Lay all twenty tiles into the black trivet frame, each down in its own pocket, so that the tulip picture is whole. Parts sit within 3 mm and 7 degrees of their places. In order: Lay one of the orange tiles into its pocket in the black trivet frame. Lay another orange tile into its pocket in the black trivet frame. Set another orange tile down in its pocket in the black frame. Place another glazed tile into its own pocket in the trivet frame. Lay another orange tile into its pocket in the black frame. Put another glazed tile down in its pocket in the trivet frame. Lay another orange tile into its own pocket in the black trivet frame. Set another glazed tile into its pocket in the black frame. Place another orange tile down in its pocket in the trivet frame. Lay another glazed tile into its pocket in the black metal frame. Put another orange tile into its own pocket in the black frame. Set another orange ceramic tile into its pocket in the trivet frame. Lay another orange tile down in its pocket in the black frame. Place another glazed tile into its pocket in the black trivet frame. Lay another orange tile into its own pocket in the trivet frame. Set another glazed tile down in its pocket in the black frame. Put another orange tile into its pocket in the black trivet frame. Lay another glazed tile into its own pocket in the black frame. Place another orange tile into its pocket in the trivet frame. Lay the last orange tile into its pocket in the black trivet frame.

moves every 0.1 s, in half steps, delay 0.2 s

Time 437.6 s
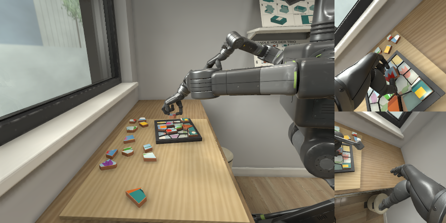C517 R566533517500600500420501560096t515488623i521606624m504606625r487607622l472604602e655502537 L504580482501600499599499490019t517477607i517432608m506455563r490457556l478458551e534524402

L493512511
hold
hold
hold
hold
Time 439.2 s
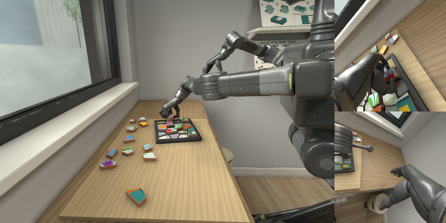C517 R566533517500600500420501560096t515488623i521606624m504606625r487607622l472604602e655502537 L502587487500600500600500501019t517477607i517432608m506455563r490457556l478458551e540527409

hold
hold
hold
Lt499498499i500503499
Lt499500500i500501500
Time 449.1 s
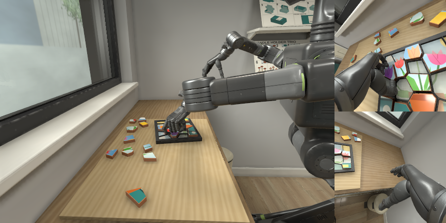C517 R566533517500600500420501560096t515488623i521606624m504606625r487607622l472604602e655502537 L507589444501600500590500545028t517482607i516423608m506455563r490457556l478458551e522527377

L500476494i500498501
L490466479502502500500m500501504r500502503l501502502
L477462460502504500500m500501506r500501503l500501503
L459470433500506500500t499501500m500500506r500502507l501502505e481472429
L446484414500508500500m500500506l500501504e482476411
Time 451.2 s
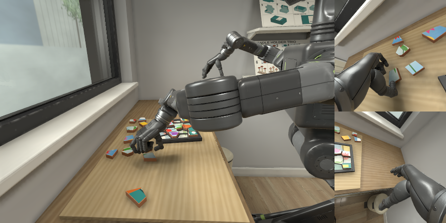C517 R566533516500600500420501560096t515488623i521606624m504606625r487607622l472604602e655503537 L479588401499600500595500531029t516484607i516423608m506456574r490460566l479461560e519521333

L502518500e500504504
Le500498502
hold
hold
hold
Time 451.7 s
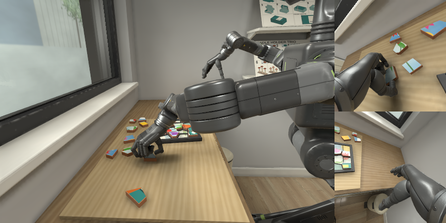C517 R566533516500600500420501560096t515488623i521606624m504606625r487607622l472604602e655502537 L479592402500600500595500532028t516483606i516423608m506456574r490460566l479461560e519522334

Lt501495500i501505500
hold
Li501505500
Lt500502500i501505500
Lt500501500i500502499
Lt500497499i500504498m500500498r500499498l500499498
L502494498t500495499m500500497r500500497l501500497
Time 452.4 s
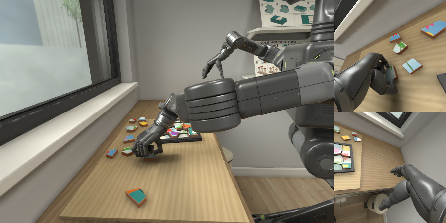C517 R566533516500600500420501560096t515488623i521606624m504606625r487607622l472604602e655502537 L479592402500600500595500532023t517481607i517429608m506456574r490460566l479461560e519522334

L502482498t500495499i501505499m500500497l501500497
L502460500500504500500t500495498i501506498m500500497r500500497l501500497
L506438504500508500500m500500497r500500497
L517430517500524500500m500500497l500500498
L534436534500546500500m500500497r500500497l500500498e503464482
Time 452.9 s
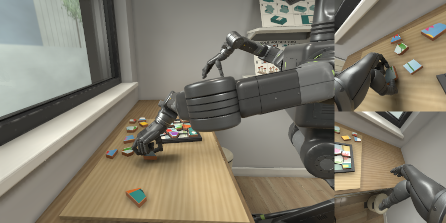C517 R566533516500600500420501560096t515488623i521606624m504606625r487607622l472604602e655502537 L479587402500600500595499530023t517480607i517428608m506456570r490460562l479461556e519519333

L545456547500564500500e503472484
L552478552500572500500m500500497r500499497l500499498e505486482
L552496552500574500500e503496488
L552498554502574500500m500500497r500499498l500499498e503494490
L552500552500572500500e502498494
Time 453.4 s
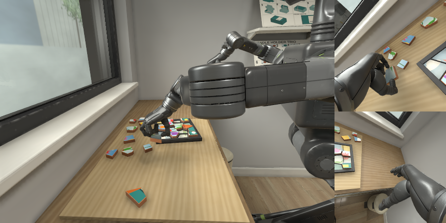C517 R566533516500600500420501560096t515488623i521606624m504606625r487607622l472604602e655503537 L489576412500600500599500483023t517480607i517428608m506456566r490460558l479460553e520514329

L552496554502574500500e500496500
L552498554502574500500m500499499r500499499l500499499e498498504
L552498554502574500500e495492516
L552502554500574500500
L552510552500574500500r499498499
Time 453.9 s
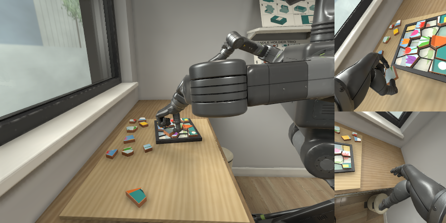C517 R566533516500600500420501560096t515488623i521606624m504606625r487607622l472604602e655502537 L502576426500600500568500427023t517480607i517428608m506455563r490459557l478459551e520513331

L548514549502570500500
L539526541502560500500
L530530532500546500500
L524528522500532500500
L515516511500520500500
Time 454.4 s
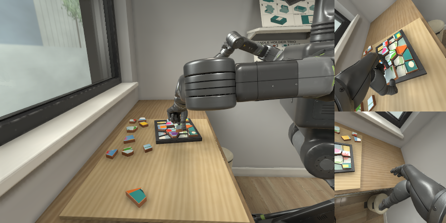C517 R566533517500600500420500560096t515488623i521606624m504606625r487607622l472604602e655503537 L514580439500600500516500401023t517480607i517428608m506455563r490457556l478458551e518515340

L506506504
hold
hold
hold
L500504498502502502500
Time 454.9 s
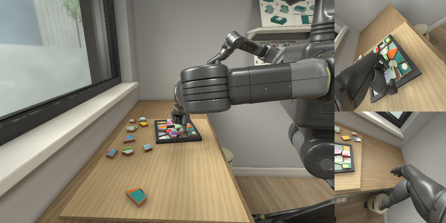C517 R566533516500600500420501560096t515488623i521606624m504606625r487607622l472604602e655503537 L517583442500600500504500400023t517480607i517428608m506455563r490457556l478458551e517516342

L500510498e500500502
L500518496
L500518498
L502518498
L500510498
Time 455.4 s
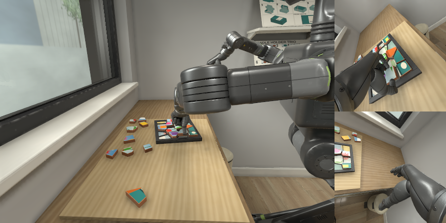C517 R566533517500600500420501560096t515488623i521606624m504606625r487607622l472604602e655503537 L516587442500600501503501400023t517480607i517428608m506455563r490457556l478458551e517517342

L500504496
hold
hold
L502498498
Lt499496499i501505499
Lt499499500i500502500
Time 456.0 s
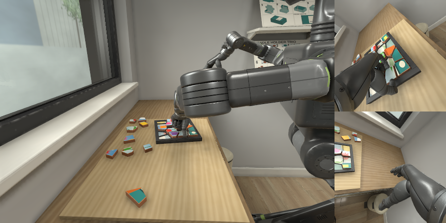C517 R566533517500600500420501560096t515488623i521606624m504606625r487607622l472604602e655503537 L516588442500600501503501400023t517480607i517428608m506455563r490457556l478458551e518518342

L500496498t500501500i500499500
Li500498500
L500492498t500503500i500497500
L502486498t499505501i499494499m500501504r500501502l500501501
L498476496t499504500m500502507r500502506l501502505
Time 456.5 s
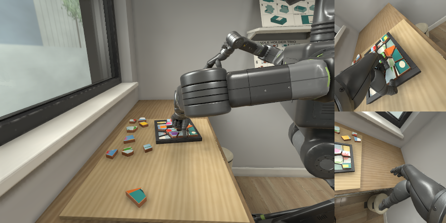C517 R566533517500600500420501560096t515488623i521606624m504606625r487607622l472604602e655503537 L516588442500600501503501400024t517481607i517427608m506455563r490457556l478458551e518518342

L481466487500494500500m500502508r500501505l500501504
L458460475500488500500m500500506r500501503l501502504
L427466461500480500500m500499505r500502504l501501504
L408482450500474500500l501501504
L396494445500470500500m500500502l500499503e506494471
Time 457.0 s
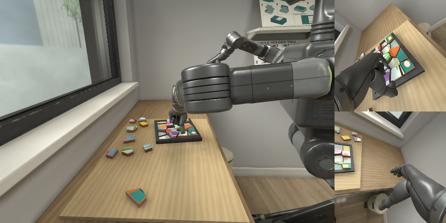C517 R566533517500600500420501560096t515488623i521606624m504606625r487607622l472604602e655502537 L511581439499600500508500400030t516485607i516422607m506457572r490459561l478461556e518515338

L394498443500470500500r500500502l500500501e506496473
L394498445500470500500l500500501e505500482
L394498443500470500500r500499501e503504488
L398504445500472500500r500499501e502506496
L400514445500472500500
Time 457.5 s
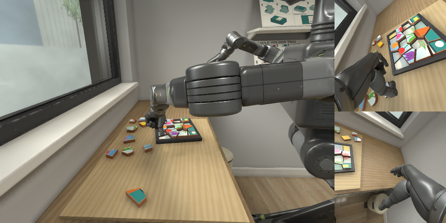C517 R566533516500600500420501560096t515488623i521606624m504606625r487607622l472604602e655503537 L484580426500600500534500406031t516485607i516421607m506456574r490461565l478461559e519515332

L412522454500476500500
L431526463500480502500
L450522474500486502500
L469516482500490502500
L485508491
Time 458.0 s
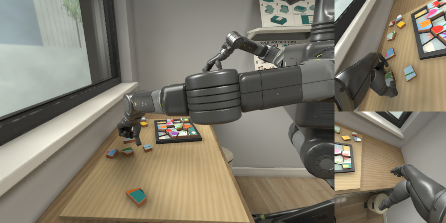C517 R566533516500600500420501560096t515488623i521606624m504606625r487607622l472604602e655502537 L461585414500600500553500415031t516485607i516421607m506457574r490460566l478461560e519519334

hold
L500498498
hold
L500500498
L500510498
L500520498
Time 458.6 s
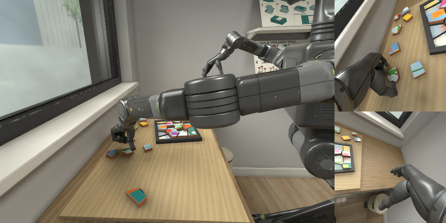C517 R566533516500600500420501560096t515488623i521606624m504606625r487607622l472604602e655502537 L458587413500600500555500417031t516485607i516421607m506457574r490460566l478461560e519520334

L502522500498502500500
L502518500
L502508498500500500500
hold
hold
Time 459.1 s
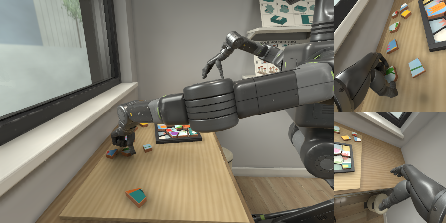C517 R566533516500600500420501560096t515488623i521606624m504606625r487607622l472604602e655502537 L458592413500600499555499416031t516485607i516421607m506457574r490460566l478461560e519523336

L500498498
hold
Lt500497499i500503500
Lt501495499i501505500
hold
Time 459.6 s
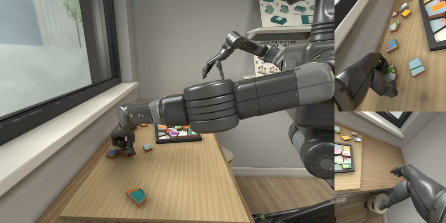C517 R566533516500600500420501560096t515488623i521606624m504606625r487607622l472604602e655502537 L458592413500600500555500417030t516484607i516422607m506457574r490460566l478461560e519523336

Lt501497500i501505500
Lt500501500i500501500
Lt500498499i500503499m500500499r500500499l501500499
L502496500t499495499i500504498m500500497r500500497l501500497
L502484500t500495499
L502468500500502500500i501505499m500500497r500500497
L506444502500506500500m500500497r500500497l501499497e499470492
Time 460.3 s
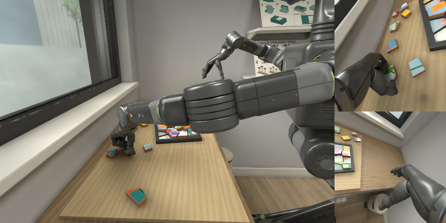C517 R566533516500600500420501560096t515488623i521606624m504606625r487607622l472604602e655502537 L458592413500600500555500417025t516481607i516425608m506456572r490460564l479461558e519522336

L519426509500516500500m500500497e499464490
L542428527500540500500m500500497r500500497e498476498
L565448541500564500500m500500497r500499497l500500498e497496510
L578472553500578500500
L578488553500580500500m500500497r500499497l500500498
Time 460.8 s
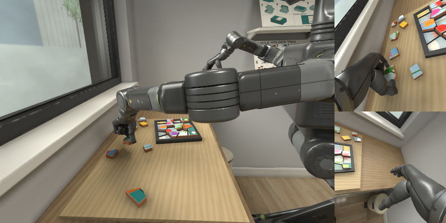C517 R566533516500600500420501560096t515488623i521606624m504606625r487607622l472604602e655503537 L463578417500600499538500407025t517481607i517425608m506456568r490460560l479460554e519517335

L582498554500584498500
L582498554500584498500
L580498554500582500500m500499498r500499499l500499499e493510575
L582498554502582500500e496504581
L580498552500582500500e500502588
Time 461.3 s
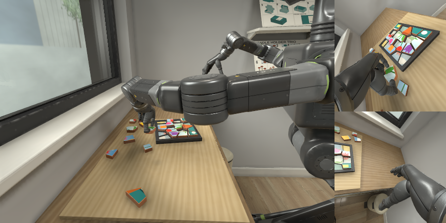C517 R566533516500600500420501560096t515488623i521606624m504606625r487607622l472604602e655503537 L483575430500600499468499405025t517481607i517425608m506456564r490459557l479460552e517522348

L580500552500580500500r499499499l500499499e505504596
L580502554500582500500e513504603
L580510552500580500500e520504607
L569522543500570500500
L559530536500558500500
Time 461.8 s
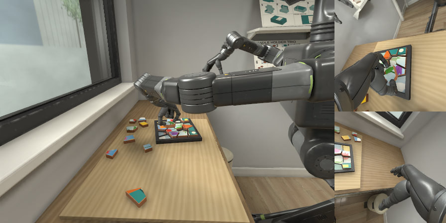C517 R566533517500600500420500560096t515488623i521606624m504606625r487607622l472604602e655502537 L504576445500600500413500451026t517481607i517425608m506455563r490458556l478458551e520522372

L542530525500542500500
L527524516500530500500
L515514507500516500500
hold
hold
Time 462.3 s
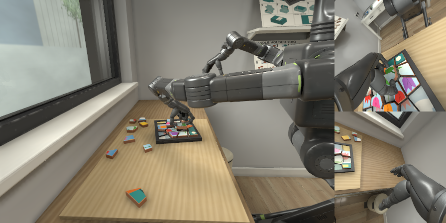C517 R566533517500600500420501560096t515488623i521606624m504606625r487607622l472604602e655502537 L516583452500600500400500490026t517481607i517425608m506455563r490458556l478458551e525526387

hold
L500504498
L500510498500498500500
L502516498
L502516498
L502514496
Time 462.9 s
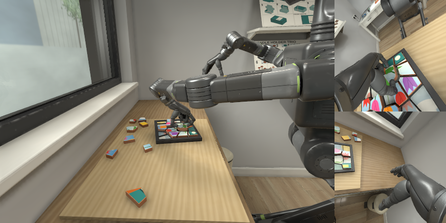C517 R566533517500600500420501560096t515488623i521606624m504606625r487607622l472604602e655502537 L516585453500600500400500490026t517481607i517425608m506455563r490458556l478458551e526527387

L500510496
hold
hold
hold
Lt500498500i500503499
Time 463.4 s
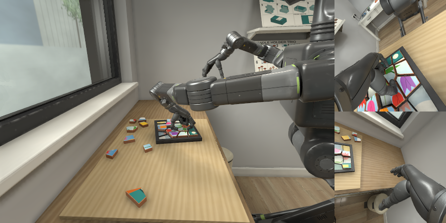C517 R566533517500600500420501560096t515488623i521606624m504606625r487607622l472604602e655502537 L516588452500600500400500490026t516481607i517425608m506455563r490458556l478458551e526528388

L502496498t500501500i500501500
Li500499500
L500492498t500502500i500498500
L500484498i500496500m500500501
L500474494m500501505r500502503l500501501
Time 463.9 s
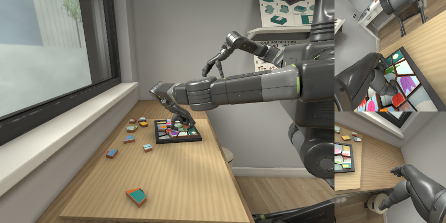C517 R566533517500600500420501560096t515488623i521606624m504606625r487607622l472604602e655502537 L516588452500600500400500490027t516482607i517425608m506455563r490458556l478458551e526528387

L494462476500498500500m500500506r500502506l501502505e484478471
L485452453500494500500i500500499m500500506r500501505l500501504e472472444
L470460418500488500500m500500506r500500503l501501506e465480408
L460480393500484500500m500501505r500500502e470492388
L455492379500484500500r500500502l501501504e478498383
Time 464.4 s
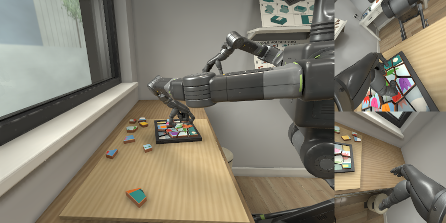C517 R566533517500600500420501560096t515488623i521606624m504606625r487607622l472604602e655503537 L513579444500600500401499486029t516483607i517422607m506456570r490459561l478460555e521523376

L457496379500484498500r500500502l500500502e488498389
L455498379500482498500m500500501r500500502e494498394
L455498379500482500500r500500502e503498398
L455500379500484500500r500500502e507500407
L455498379500484500500e512496413
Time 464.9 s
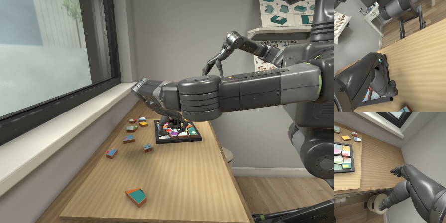C517 R566533516500600500420501560096t515488623i521606624m504606625r487607622l472604602e655503537 L500578414500600500404500471029t516483607i517422607m506457574r490459565l478461559e518523347

L455498379500484500500e516494419
L455498381500484500500e519496428
L455498379500482500500e518494437
L455502377498482500500e518494445
L455508381498484500500e517498457
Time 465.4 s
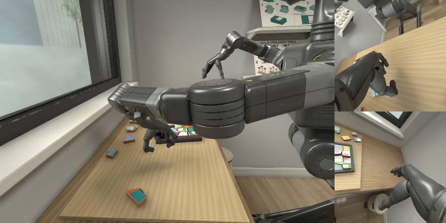C517 R566533516500600500420501560096t515488623i521606624m504606625r487607622l472604602e655503537 L488578383500600501410500457029t516483607i517422607m506457574r490459566l478461559e522522327

L458516385500484500500e512504469
L463528402500486500500e511508481
L470532422500490500500
L480530447498494500500
L487524465498494500500
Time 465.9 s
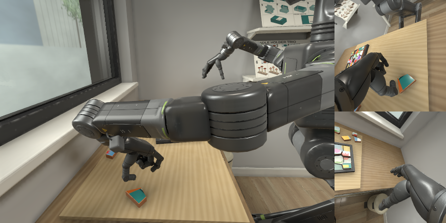C517 R566533516500600500420501560096t515488623i521606624m504606625r487607622l472604602e655503537 L478584357500600501416501446029t516483607i517422607m506457574r490459566l478461559e524523320

L495512484
hold
hold
hold
hold
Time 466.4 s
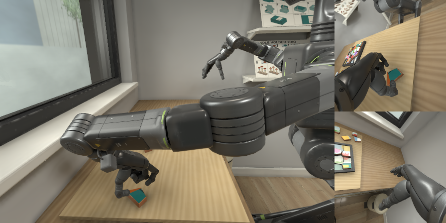C517 R566533516500600500420500560096t515488623i521606624m504606625r487607622l472604602e655503537 L476587352500600500417500444029t516483607i517422607m506457574r490459566l478461559e524524320

hold
L502498502
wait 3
L500510500t500497500i500501501
L500522500500500502500t500497499i500502500m500500499r500500499
L502524500m499500500r500500501
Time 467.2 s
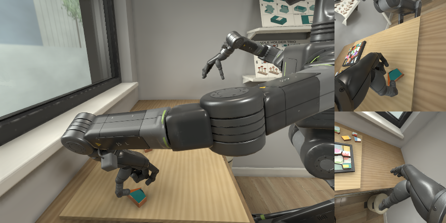C517 R566533516500600500420501560096t515488623i521606624m504606625r487607622l472604602e655503537 L476587352500600500417500444029t516483607i517422607m506457574r490459566l478461559e524525321

L502518498m499500500r500500501
L500508498t500498500i500503500m500500499r500500499l501500499
Lt500501500i500501500m501500500r500501500l501500500
Lt500498500i500503500m501500499r500500499l500500499
L502498500t500501500i500501500m500500501r500500501l500500501
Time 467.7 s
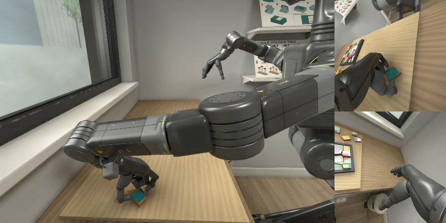C517 R566533516500600500420501560096t515488623i521606624m504606625r487607622l472604602e655503537 L476592352499600500417500444023t516480606i517425607m506457574r490460566l479461559e524527321

Lt500499500i500502500m499500500r500500499l500501500
Lt500498500i500504500m500500501r500500501l500500501
Lt501497500i501505500
Lt501496500
Lt501496500i501504500
Lt500499500i500501500r500500499
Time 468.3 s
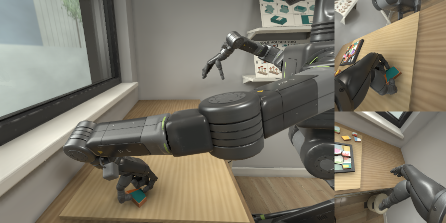C517 R566533516500600500420501560096t515488623i521606624m504606625r487607622l472604602e655503537 L476592352499600500417500444019t517477606i517431608m506457574r490460566l478461560e524527321

Lt500497499i500504499m500500497r500500497l501500498
Lt500496499i500504498
L502498500t500495499i501506498m500500497r500500497l501500497
L502486500m500500497r500500497
L502470502m500500497r500500497l501500497
L505446508500496500500t500495498m500500497r500500497
L510428521500488500500
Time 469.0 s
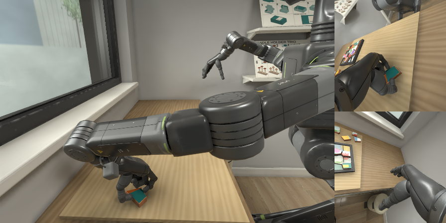C517 R566533516501600500420501560096t515488623i521606624m504606625r487607622l472604602e655503537 L476590352500600500417500444018t517477607i517431608m506457570r490460562l479461556e524526320

L522428555500468500500m500500497r500499497l500500498e515468461
L534442588500450500500e523476454
L546468611502436500500e525488454
L549486619502430500500m500500497r500499498l500499498e521494462
L551498623502428498500
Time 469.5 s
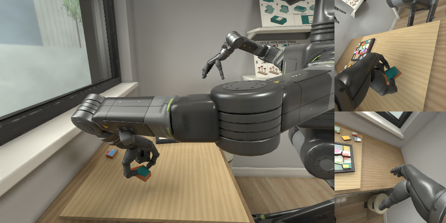C517 R566532516500600500420501560096t515488623i521606624m504606625r487607622l472604602e655502537 L481576365499600499434499425018t517477607i517431608m507457566r490459558l479461553e528520311

L551498623502430500500
L549498621502432500500m500499499r499499499l500499499
L547498617502432502500
L542500607502436502500e482482527
L539498601502442502500e475478540
